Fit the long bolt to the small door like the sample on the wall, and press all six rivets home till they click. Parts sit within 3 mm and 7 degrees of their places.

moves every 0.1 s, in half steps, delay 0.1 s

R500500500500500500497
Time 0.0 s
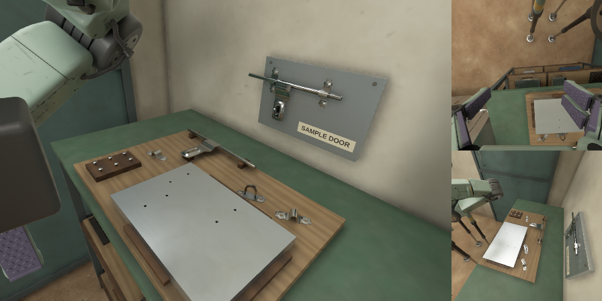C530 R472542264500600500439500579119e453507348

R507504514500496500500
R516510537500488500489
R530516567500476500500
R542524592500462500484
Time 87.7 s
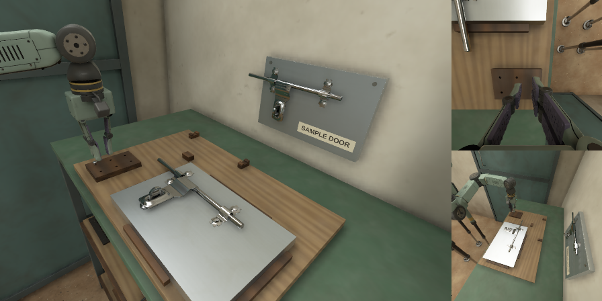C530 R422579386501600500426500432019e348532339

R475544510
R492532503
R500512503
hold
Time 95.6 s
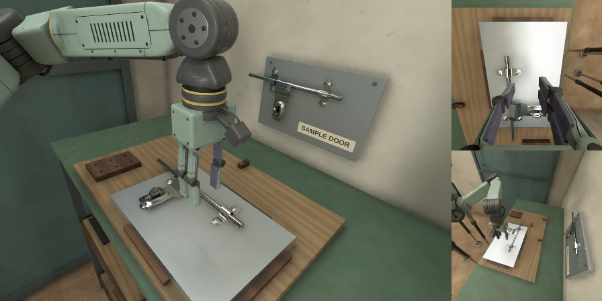C530 R491564336500600500426500433053e405517363

R476476497500500500525
R477478494
R477478494498500501524
R475478496
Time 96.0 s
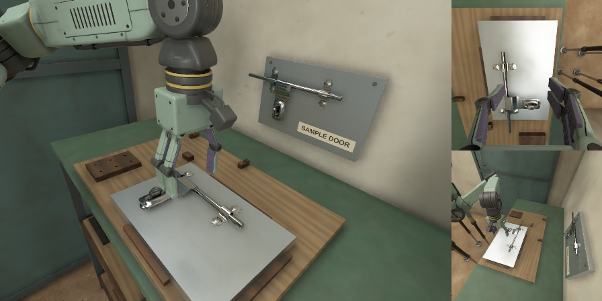C530 R487559335500600500426500433082e402515362

R471476496500498500525
R471476496
R469476495501500502517
R472480495
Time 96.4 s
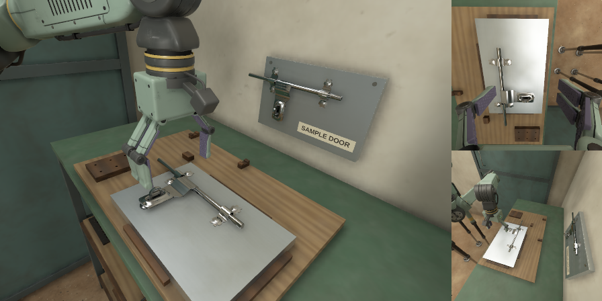C530 R480554334501600500427500432111e396514361

R481486497
R492494499
R498498501
hold
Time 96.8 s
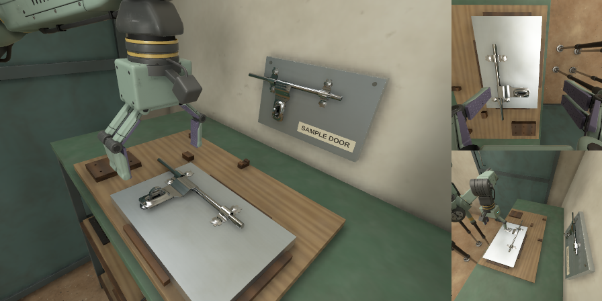C530 R476551334500600500427500432119e393513360

R500500500
hold
hold
hold
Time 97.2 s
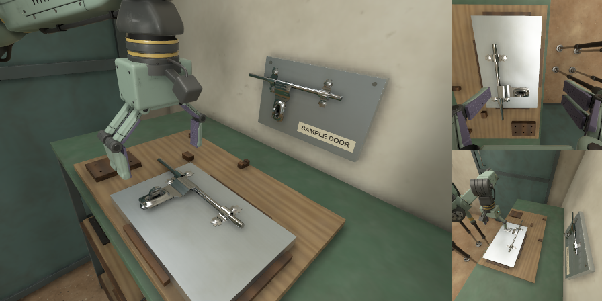C530 R476551334500600500427500432119e393513360

hold
hold
hold
hold
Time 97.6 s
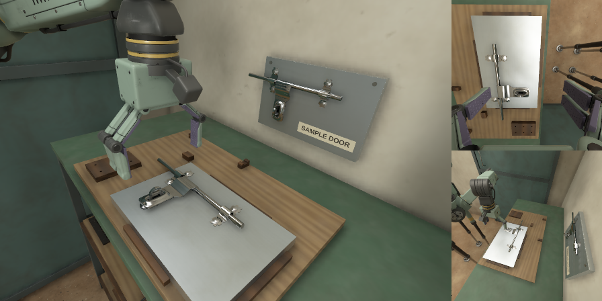C530 R476551334500600500427500432119e393513360

done
